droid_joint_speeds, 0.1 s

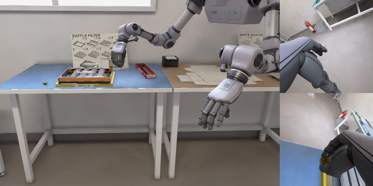R joints 13 31 100 52 -80 -29, 519 -372 901, -1 0 -100, 80 60 -1, 17, tips 15 30 124, 22 62 126, 5 62 126, -12 56 122, -30 57 109. L joints 22 22 84 23 -70 -2, 594 424 885, 0 0 -100, -100 0 0, 96, tips 15 12 123, 26 -105 124, 5 -106 125, -16 -106 122, -40 -102 103. Torso joints 480. Base. Camera 1176 866 1225, -51 -79 -34, -84 54 1

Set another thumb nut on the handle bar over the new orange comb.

[0.56, -0.10, -0.74, 0.25, -0.32, -0.90, 0.97, 0.000, 0.000, 0.000, 0.000, 0.000, 0.000, 0.000, 0.000, 0.000, 0.000, 0.000, 0.000, 0.000, 0.000, 0.000, 0.01, -0.01, -0.01, -0.01, 0.00, 0.00, 0.00, 0.000, 0.000, 0.000, 0.000, 0.000, 0.000, 0.000, 0.000, 0.000, 0.000, 0.000, 0.000, 0.000, 0.000, 0.000, 0.000, 0.000, 0.000, 0.00]
